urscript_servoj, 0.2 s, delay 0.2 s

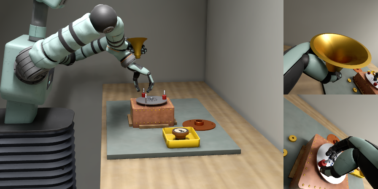R joints 130 49 -106 120 -133 90 -86, 491 -74 978, 4 2 -100, 94 -34 3, 27, tips 13 19 104, 20 59 105, 6 60 106. L joints 17 75 13 106 140 -56 50, 498 304 1078, 0 -95 -31, -100 0 0, 28, tips 13 -19 104, 20 -59 105, 5 -60 105. Torso joints 187. Base. Camera 349 -1661 1363, 8 97 -25, 100 -9 -1
servoj([2.2642, 0.8574, -1.8468, 2.0902, -2.3175, 1.5769, -1.5087]) # right
rq_move(168) # right
set_thumb([0.013, 0.019, 0.104]) # right
set_index([0.020, 0.059, 0.105]) # right
set_middle([0.006, 0.060, 0.106]) # right
servoj([0.2929, 1.3068, 0.2287, 1.8510, 2.4505, -0.9835, 0.8698]) # left
rq_move(168) # left
set_thumb([0.013, -0.019, 0.104]) # left
set_index([0.020, -0.059, 0.105]) # left
set_middle([0.005, -0.060, 0.105]) # left
set_torso([0.187])
set_base([0.000, 0.000, 0.0000])

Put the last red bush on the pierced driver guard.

servoj([2.3296, 0.8440, -1.8079, 2.0491, -2.2299, 1.6136, -1.5800]) # right
set_thumb([0.013, 0.019, 0.105]) # right
servoj([0.2932, 1.3069, 0.2285, 1.8493, 2.4518, -0.9851, 0.8697]) # left
rq_move(214) # left
set_thumb([0.014, -0.032, 0.101]) # left
set_index([0.020, -0.053, 0.104]) # left
set_middle([0.005, -0.053, 0.103]) # left
set_base([0.000, 0.000, 0.0001])
